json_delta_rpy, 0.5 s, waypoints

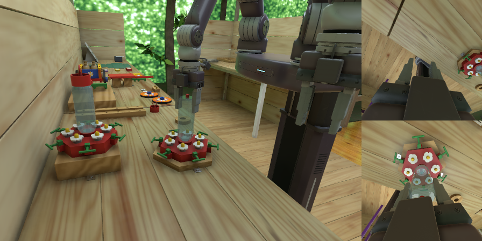R 398 57 182, 0 0 -100, 69 -73 0, 58. L 237 423 267, 0 1 -100, 57 -82 0, 44. Base. Camera 564 735 405, -20 -91 -37, -98 20 4

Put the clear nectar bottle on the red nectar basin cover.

{"right": {"position": {"x": -1.7, "y": -1.7, "z": -1.7}, "rotation": {"roll": -0.3, "pitch": -0.4, "yaw": -62.0}, "grip": 0.51}, "left": {"position": {"x": -0.3, "y": -0.7, "z": 0.3}, "rotation": {"roll": -0.2, "pitch": 0.1, "yaw": -0.5}}, "base": {"forward": 0.1, "left": 0.0, "turn_left": 0.0}}
